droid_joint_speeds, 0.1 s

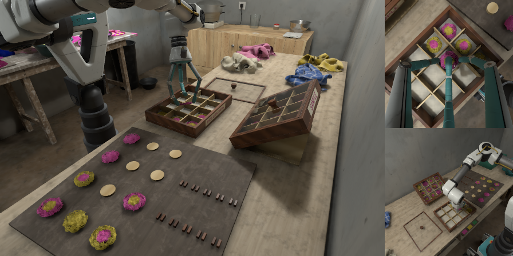R joints 116 -14 -108 93 -84 86 86, 394 163 59, 28 -25 -93, -92 -33 -19, 55, tips 0 -34 200, 32 18 200, 27 -15 166. Torso joints 267. Base. Camera 879 -474 472, -48 68 -56, 82 57 -1

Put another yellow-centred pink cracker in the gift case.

[-0.07, -0.02, -0.07, -0.02, -0.06, -0.05, 0.02, 0.77, 0.000, 0.000, 0.000, 0.000, 0.000, 0.000, 0.000, 0.000, 0.000, 0.000, 0.000, 0.000, 0.00]
